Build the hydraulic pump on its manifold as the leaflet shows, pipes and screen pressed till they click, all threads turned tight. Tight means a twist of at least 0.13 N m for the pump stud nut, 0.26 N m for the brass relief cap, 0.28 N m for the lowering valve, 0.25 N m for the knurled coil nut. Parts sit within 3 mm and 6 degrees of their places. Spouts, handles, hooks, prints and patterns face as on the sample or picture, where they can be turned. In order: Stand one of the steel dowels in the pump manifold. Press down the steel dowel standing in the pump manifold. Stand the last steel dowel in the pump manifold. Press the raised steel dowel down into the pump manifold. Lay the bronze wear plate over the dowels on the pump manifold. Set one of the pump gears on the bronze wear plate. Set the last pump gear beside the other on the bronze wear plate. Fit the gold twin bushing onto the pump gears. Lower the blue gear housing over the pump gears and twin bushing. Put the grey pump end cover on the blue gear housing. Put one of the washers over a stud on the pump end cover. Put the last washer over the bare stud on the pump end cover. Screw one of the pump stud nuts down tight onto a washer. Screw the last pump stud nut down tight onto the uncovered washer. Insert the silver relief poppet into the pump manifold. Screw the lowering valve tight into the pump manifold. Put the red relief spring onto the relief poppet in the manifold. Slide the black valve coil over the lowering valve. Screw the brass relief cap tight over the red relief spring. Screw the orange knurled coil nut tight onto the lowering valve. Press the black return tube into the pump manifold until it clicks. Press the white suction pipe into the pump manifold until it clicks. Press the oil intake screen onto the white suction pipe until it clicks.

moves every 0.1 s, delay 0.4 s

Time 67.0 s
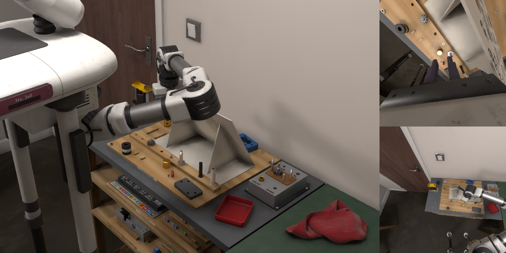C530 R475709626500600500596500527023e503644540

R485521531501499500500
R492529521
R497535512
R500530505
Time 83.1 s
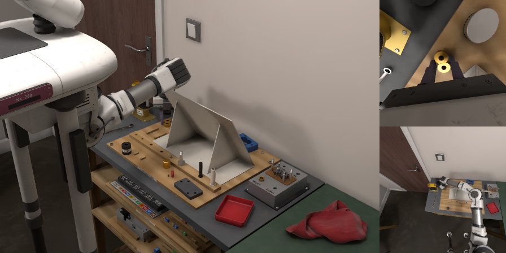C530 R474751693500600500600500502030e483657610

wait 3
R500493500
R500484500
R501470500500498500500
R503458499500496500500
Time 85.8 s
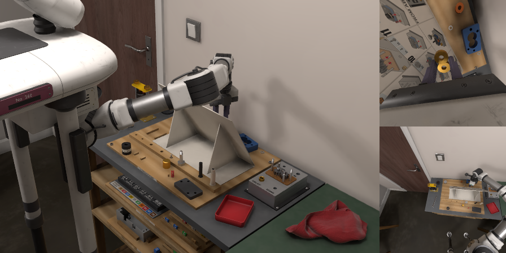C530 R530717634500600501591499541029e503642548

R536497458499494499500e497501479
R536498458500494499500e497501480
R537500459500494500500
R538502460500494500500
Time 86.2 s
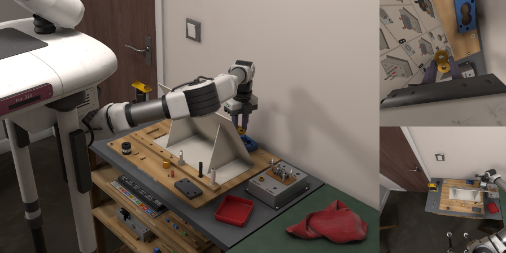C530 R545716615500600500587500550029e503644536

R537508461500494500500
R535514464500494500500
R527523473500495499500
R519529482499495499500
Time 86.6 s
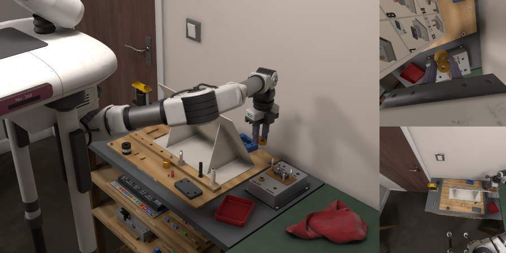C530 R561716596500600500582500558029e502647528

R510526491
R503518497500498500500
R500508500
hold
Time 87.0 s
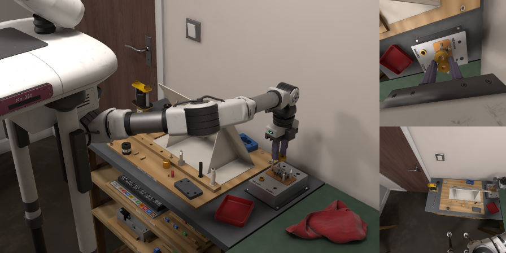C530 R573726584500600500577500564029e504655527

hold
hold
hold
R500500500
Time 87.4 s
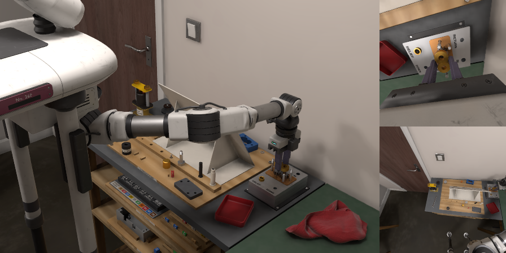C530 R574731583500600500575500566029e504657527

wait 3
R500500500
R501502500
R501504500
R501504500
R501504500
R500505500
R500505500
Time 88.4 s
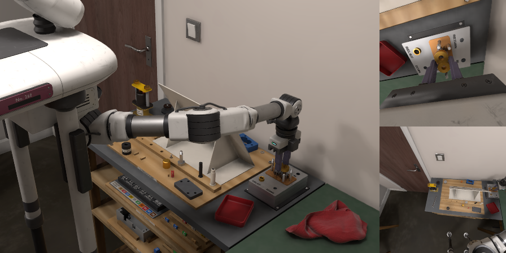C530 R574732583500600500575500566029e504658527

R500504500
R500504500
R500505500
hold
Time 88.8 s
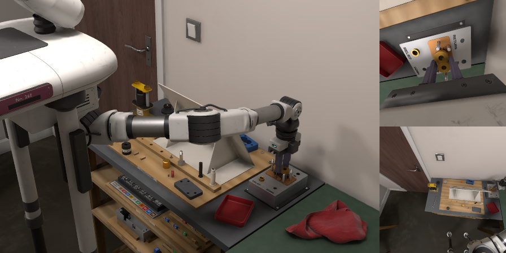C530 R575734583500600500575500566029e505659527

R500501500
hold
hold
R500500500500499500510
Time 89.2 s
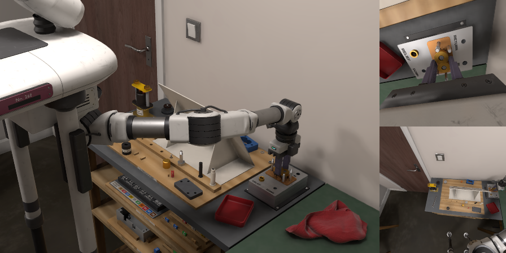C530 R575736583500600500575500566029e505660527

R500500500500499500507
hold
hold
hold
hold
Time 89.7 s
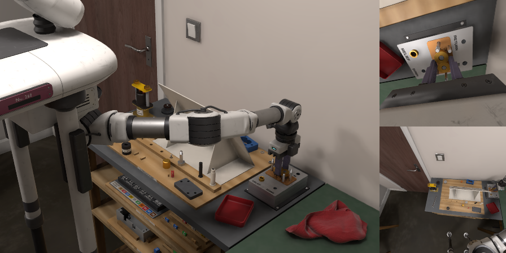C530 R575736583501600500575500566029e505660527

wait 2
R500492500
R499483502500501500532
R495476509
R490474519500502500500
R484477532500503500500
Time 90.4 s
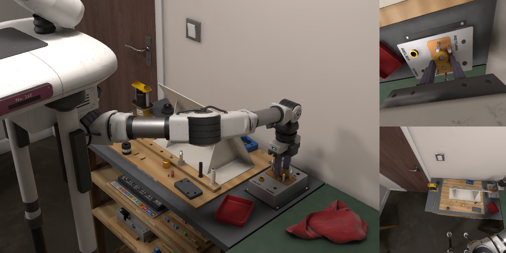C530 R575735583500600500575500566036e505660527

R479483542500503500500
R478490547500503500500
R480496549500503501500
R481502550500503501500
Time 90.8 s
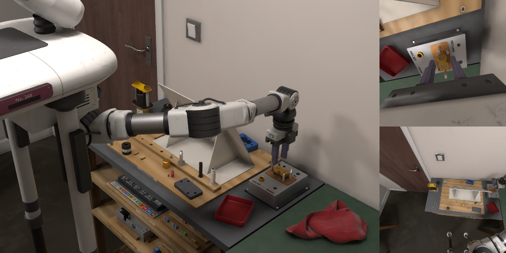C530 R571724591501600500577499564052e504654530

R482506551500503500500
R484509551500503500500
R486511550500503500500
R487515549500503500500
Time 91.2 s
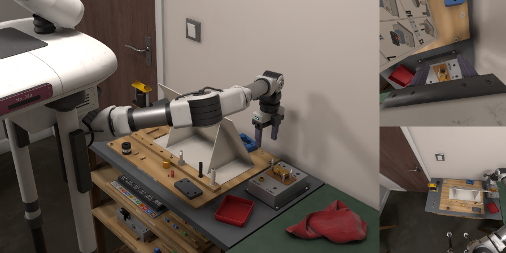C530 R562722613500600500580500560068e506652542

R488518548501503499500
R490523541501503499500
R492527532500503500500
R496523519500502500500
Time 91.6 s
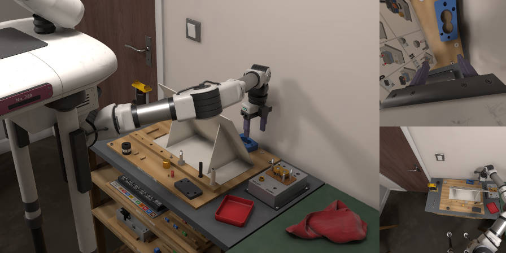C530 R555727635500600499583501556068e506656560

R499516508
R500508501
hold
hold
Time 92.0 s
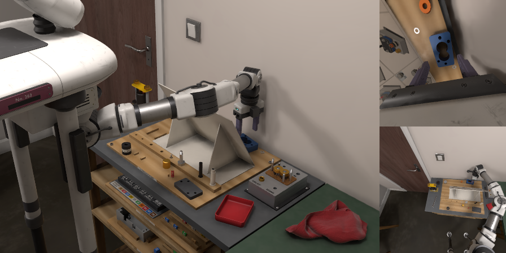C530 R552738649500600500585500553068e504664574

hold
Re499493502
R500500500e497486504
Re496483507
Re495483508
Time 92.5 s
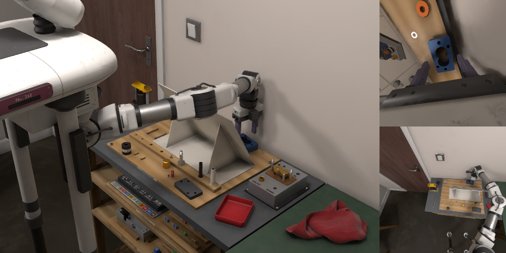C530 R552740649500600500585500553068e504665574

Re495484509
R500500499e494483509
R500500499500501500500e496489507
R500500500e498496503
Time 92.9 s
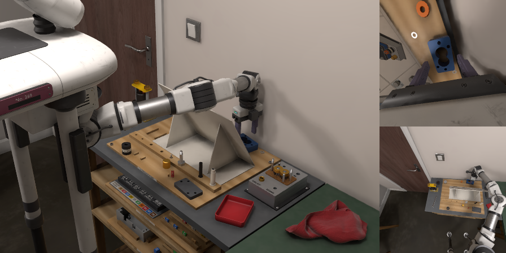C530 R552740650501600500585499553068e503658576

hold
hold
hold
R500505500
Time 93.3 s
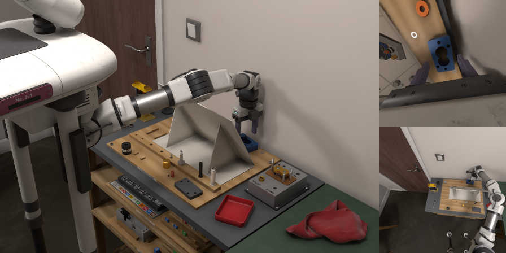C530 R552740649501600500585500553068e501654579

R500512500e503511500
R500517501e504518497
R500519500e503515500
R500515500
R499509501500499500500
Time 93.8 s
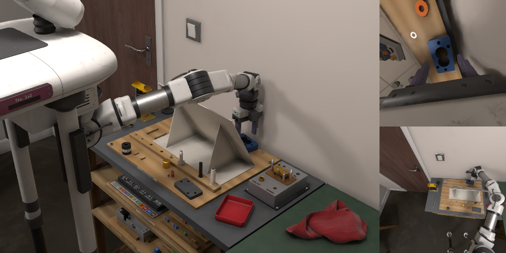C530 R552742649500600500585500553068e501656579

R500505500
hold
hold
R500499500500500500460
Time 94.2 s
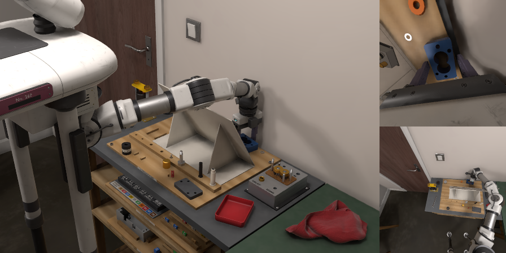C530 R552748650500600500585500553068e502660579

R500500500500500500460
R500500500500500500460
hold
R500500500500500500460
R500500500500500500490
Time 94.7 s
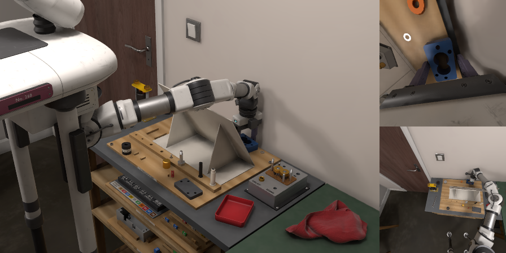C530 R552749650500600500585500553068e502661579

R500500500500500500490
R500500500500500500490
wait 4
R500493500
R501485497
R504474489500499500500
R507466478500498500500
R511464467500497500500
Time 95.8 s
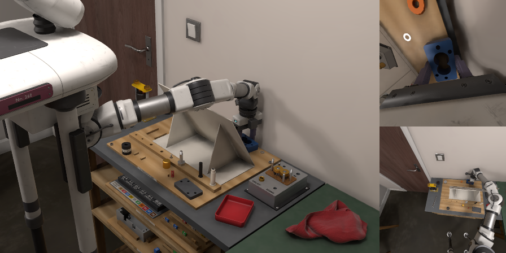C530 R552749649500600500585500553055e502660579

R514468460500497501500
R515471457500497501500e504487460
R515473455500497500500
R516475453500497500500
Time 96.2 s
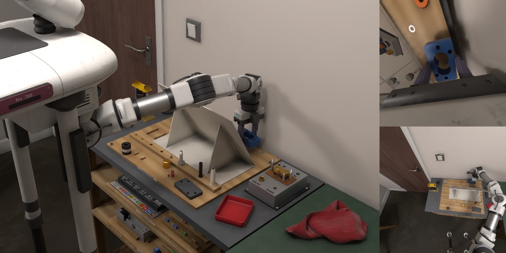C530 R554737643501600500584500555055e503651570

R516476453500497500500
R517478454500497500500
R517481453500497500500e498498467
R518487451500497500500e499503467
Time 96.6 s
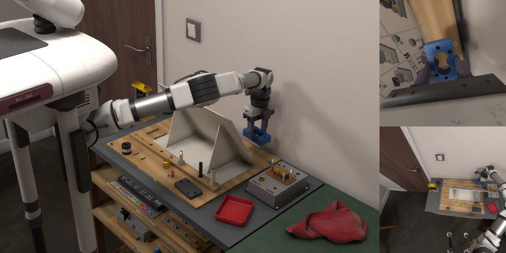C530 R561725623500600500581500559055e504645553

R518495450500497500500e498503471
R517506456500497500500
R514516463499498500500
R509518477499498500500
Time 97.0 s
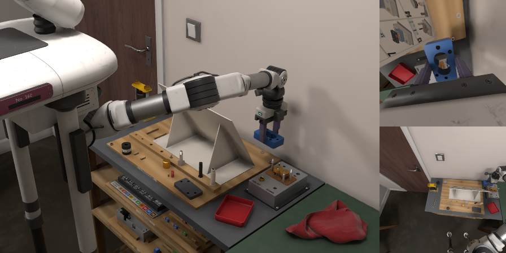C530 R568716603500600500578499563055e503643538

R504514490
R500507498
hold
R500499500
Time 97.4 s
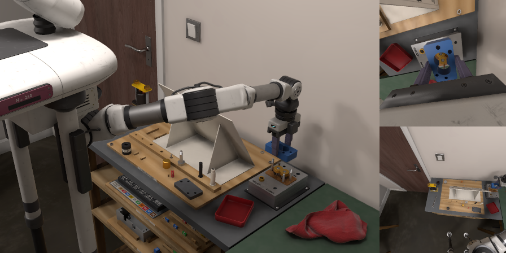C530 R574720584500600500576500566055e503647531

hold
hold
hold
hold
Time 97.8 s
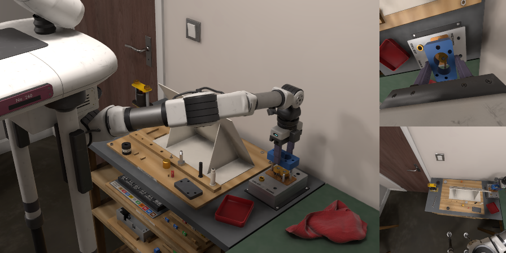C530 R575723583500600500575500566055e503647530

R500500500
R499501500
R499503500
R500504500
R500505500
R500504500
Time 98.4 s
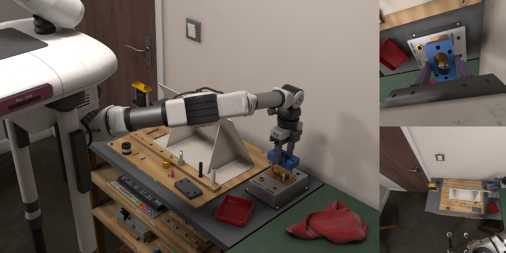C530 R575723583500600500575500566055e503648530

R500504500
R500505500
R500505500
R499504500
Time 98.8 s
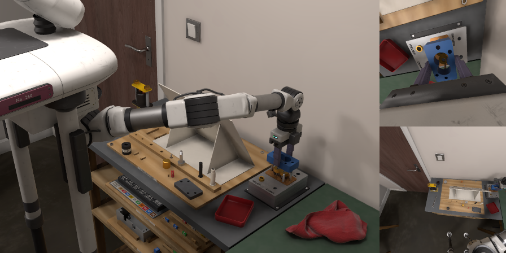C530 R575726583500600500575500566055e503649530

R499504500
R500505500
R500505500
R500504500
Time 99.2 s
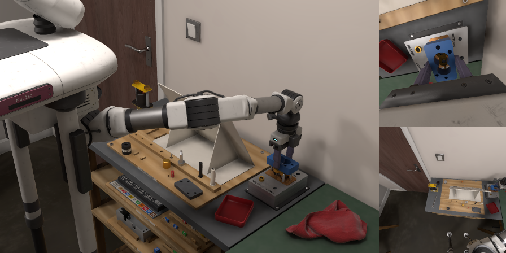C530 R575728583500600500575500566055e503650530

R500504500
R500505500
R500506500
R500507500
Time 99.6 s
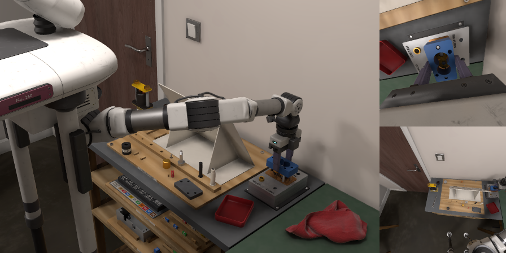C530 R575730583500600500575500566055e504651530

R500508500
R500509500
R500510500
R500510500
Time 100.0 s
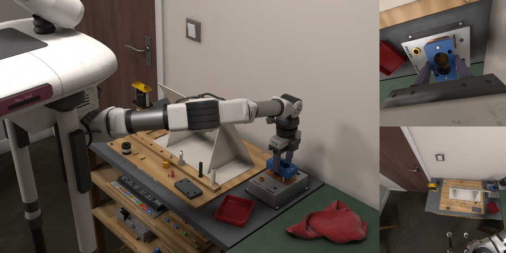C530 R575732583500600500575500566055e504652530

R500510500
R500510500
R500510500
R500510500
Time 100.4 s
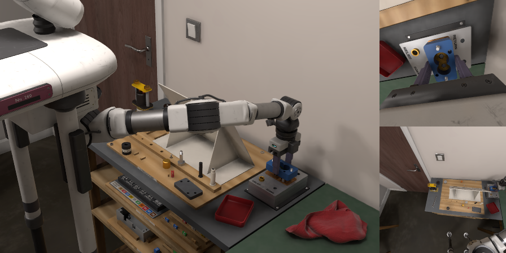C530 R575734583500600500575500566055e504653530

R500509500
R500509500
hold
hold
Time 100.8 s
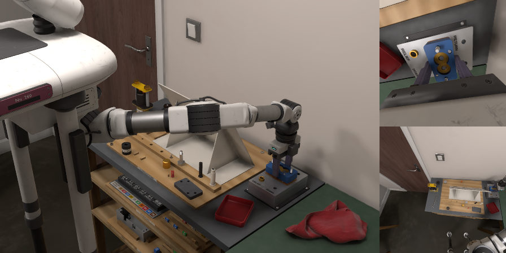C530 R575737583500600500575500566055e504655530

R500500500500500500500
hold
hold
hold
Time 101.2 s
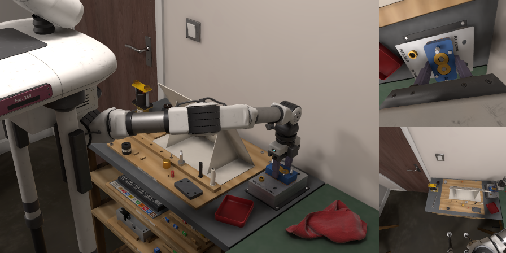C530 R575737583500600500575500566055e505655530

R500499500
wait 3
R500500500500500500510
R500500500500500500506
hold
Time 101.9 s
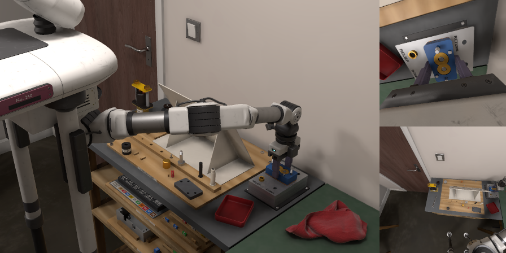C530 R575737583500600500575500566055e504655530

hold
hold
hold
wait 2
R500496500
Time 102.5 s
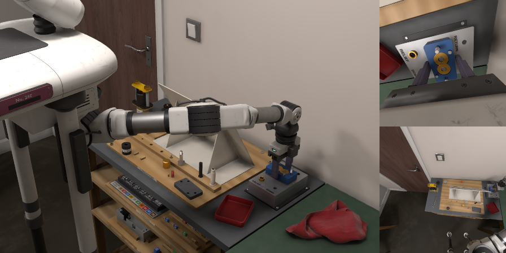C530 R575737583500600500575500566061e504655530

R499490500
R496481500500501500500
R492474498500501500507
R479471495
R466471492500501500500
R457475490500502501500e481479464
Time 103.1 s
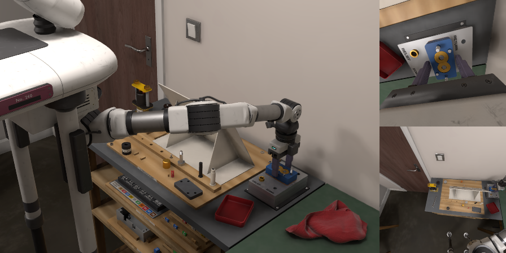C530 R574733583501600500575500566061e504652529

R452479489e482495458
R451486488500501500500e482505456
R450491488500502500500e480503460
R448497489e481507464
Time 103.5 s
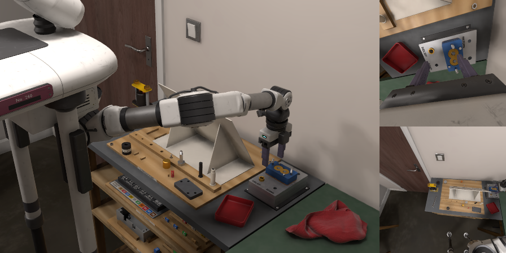C530 R561721580501600500576499565068e497641518

R448503489500501501500e481507468
R448509490500501501500
R448513493500502501500
R449516498
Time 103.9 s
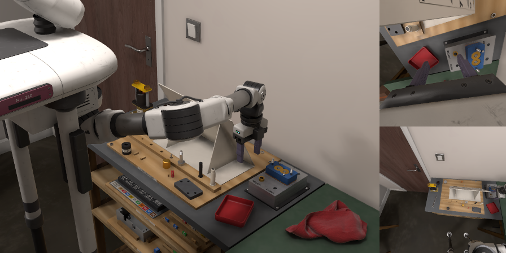C530 R539716575501600501578499563068e489643501

R450519501500502501500
R453523506
R458527511500501501500
R468532512500501501500
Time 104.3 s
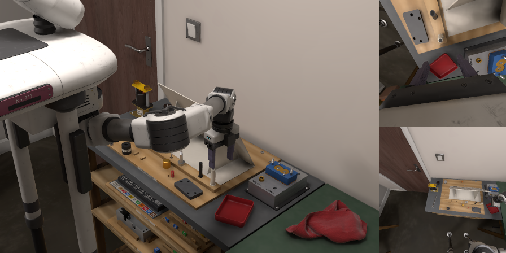C530 R517721573501600501579499561068e481642491

R478534510
R488527506500501500500
R496517502
R499508500
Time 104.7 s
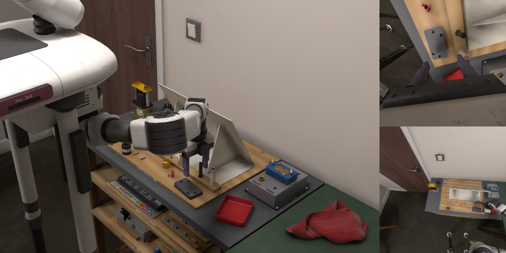C530 R499733577501600501580499560068e483645492

R500503500
hold
hold
hold
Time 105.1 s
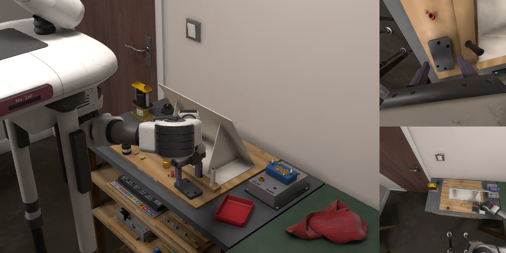C530 R496742578501600500581499559068e486649495

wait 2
R500505499
R500511498
R500516499
R500517500
R500514500
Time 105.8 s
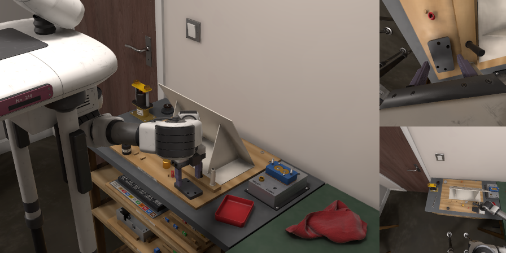C530 R496743578501600500581499559068e486650495

R500509500
R500504500
hold
hold
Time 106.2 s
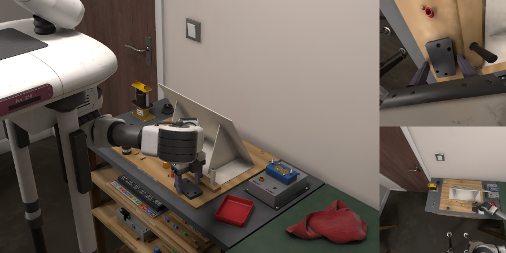C530 R496749578501600500581499559068e488654495

R500500500500500500460
R500500500500500500460
R500500500500500500460
hold
R500500500500500500460
R500500500500500500490
R500500500500500500490
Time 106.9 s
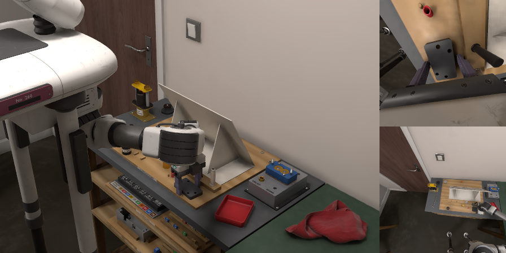C530 R496750578501600500581499559068e488654495

R500500500500500500490
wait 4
R500494500
R500486500
R502473499500499500500
R506462498
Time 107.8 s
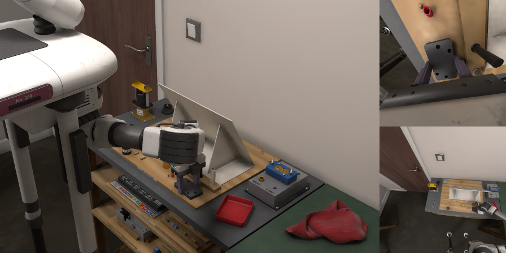C530 R496750578501600500581499559054e488654496

R515458497500499500500
R525460495500498500500
R536468493
R543475492500499500500
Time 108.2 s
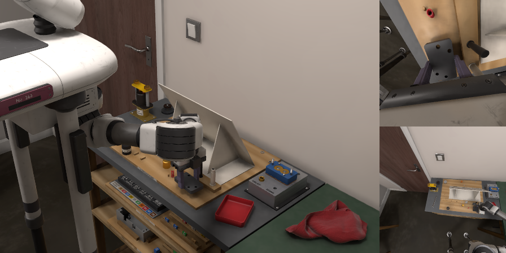C530 R497739578501600501580499560054e485647494

R547479492500499500500
R548481493500498500500
R549483496
R550484499500499499500
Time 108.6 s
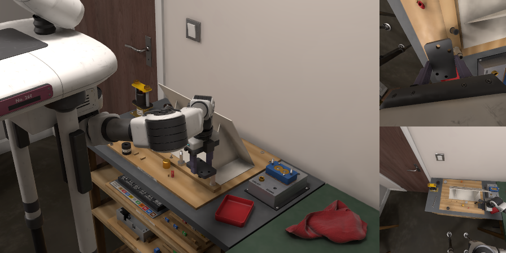C530 R511725575500600501579499561054e481642492

R550486502500499499500
R550489505
R551494509500498499500
R551499513
